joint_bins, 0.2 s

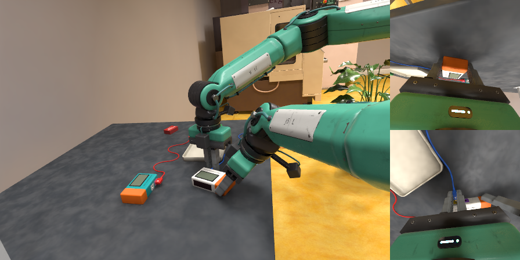R joints 88 28 -109 65 -83 71 154, 731 -224 21, 0 1 -100, -89 46 0, 10. L joints 79 3 -102 76 51 -54 61, 688 -144 21, 51 -27 -82, 46 89 0, 60. Torso joints 586. Camera 649 375 367, 18 -92 -35, -98 -15 -12

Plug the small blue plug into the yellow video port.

128 127 128 127 128 128 128 1 128 128 128 128 128 128 128 115 128
